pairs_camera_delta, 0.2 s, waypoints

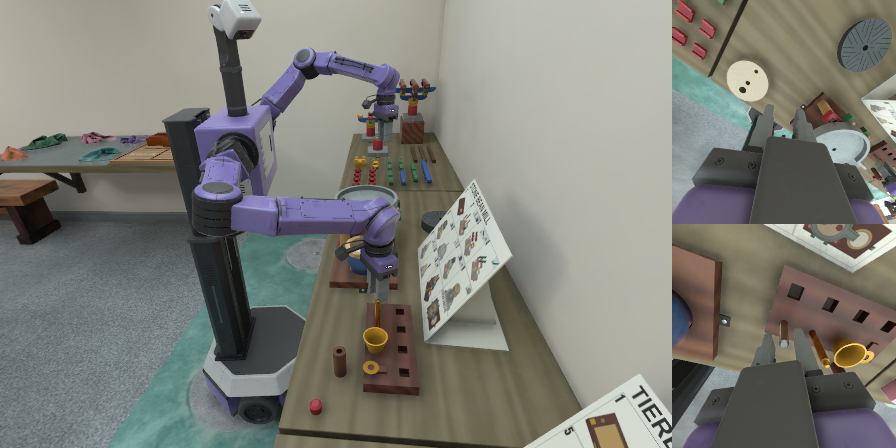R 103 169 872, 4 88 47, 40 42 -82, 30. L 183 -324 1324, 4 88 48, 39 43 -82, 30. Base. Camera 1434, -4 -88 -47

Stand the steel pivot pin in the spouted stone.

R: position x=+1 y=+7 z=+4 rotation rx=+0.0 ry=+0.1 rz=-0.1 | L: position x=+0 y=+0 z=+0 | base forward=+0 left=+0 turn_left=+0.0
